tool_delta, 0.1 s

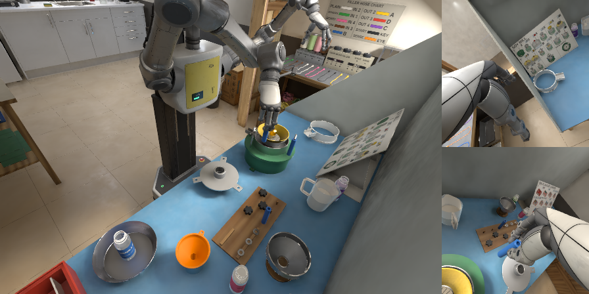R 193 406 610, 0 100 0, -7 0 -100, 8, tips 17 39 134, 26 64 135, 7 62 135, -11 47 60. L 510 268 1191, 0 100 0, -74 0 67, 104, tips 9 10 133, 25 -112 135, 7 -113 135, -11 -113 131. Base. Camera 1464, 4 65 76, 100 -7 0

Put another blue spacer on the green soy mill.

R488454478501500507492t500512496i499494498m500493497r500500500 L500500500500500500500 B500500500
